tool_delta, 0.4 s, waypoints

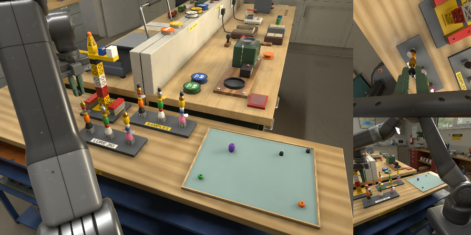R -353 428 778, -1 100 0, 71 1 70, 12. Base. Camera 624, -2 58 82, 100 3 0

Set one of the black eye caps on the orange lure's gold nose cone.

R499501504500500500488 B500500500
